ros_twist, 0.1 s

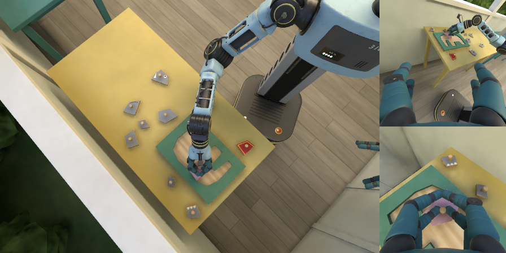R 619 -292 73, 62 26 -74, 38 -92 0, 0, tips 19 -6 128, 19 5 127, -19 12 130, -19 -12 130. L 406 187 248, 37 -77 -52, -77 -57 30, 112, tips 19 66 131, 19 -66 131, -19 -66 131, -19 66 131. Base. Camera 656 -310 976, -20 -9 -97, -38 92 -1

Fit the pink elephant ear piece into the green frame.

right_twist: {linear: {x: -0.011, y: -0.001, z: -0.014}, angular: {x: 0.00, y: 0.00, z: 0.00}}
right_gripper: {position: 0.000}
right_thumb: {thumb_x: 0.000, thumb_y: 0.000, thumb_z: 0.000}
right_index: {index_x: 0.000, index_y: 0.000, index_z: 0.000}
right_middle: {middle_x: 0.000, middle_y: 0.000, middle_z: 0.000}
right_ring: {ring_x: 0.000, ring_y: 0.000, ring_z: 0.000}
left_twist: {linear: {x: 0.000, y: 0.000, z: 0.000}, angular: {x: 0.00, y: 0.00, z: 0.00}}
left_gripper: {position: 0.112}
left_thumb: {thumb_x: 0.000, thumb_y: 0.000, thumb_z: 0.000}
left_index: {index_x: 0.000, index_y: 0.000, index_z: 0.000}
left_middle: {middle_x: 0.000, middle_y: 0.000, middle_z: 0.000}
left_ring: {ring_x: 0.000, ring_y: 0.000, ring_z: 0.000}
cmd_vel: {linear: {x: 0.000, y: 0.000}, angular: {z: 0.00}}
